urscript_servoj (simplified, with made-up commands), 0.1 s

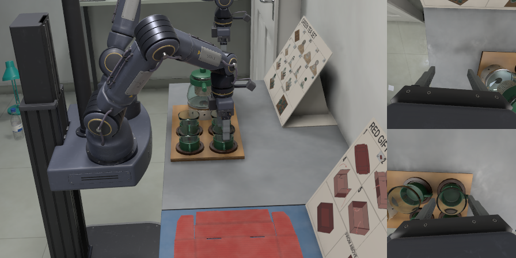R joints 12 31 37 110 -43 60 44, 413 -132 77, 1 0 -100, 9 -100 0, 80. L joints 3 19 -5 91 -19 69 -6, 463 318 152, 0 0 -100, -9 -100 0, 80. Torso joints 442. Base. Camera 265 -1587 871, 3 88 -48, 100 -6 -3
right: servoj([0.2142, 0.5338, 0.6385, 1.9251, -0.7523, 1.0543, 0.7632])
right: rq_move(69)
left: servoj([0.0551, 0.3334, -0.0816, 1.5866, -0.3401, 1.1961, -0.1010])
left: rq_move(68)
set_torso([0.442])
set_base([0.000, 0.000, 0.0000])

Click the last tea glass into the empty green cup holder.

right: servoj([0.2147, 0.4966, 0.6593, 1.9022, -0.7104, 1.1010, 0.7333])
set_base([0.000, 0.000, -0.0001])
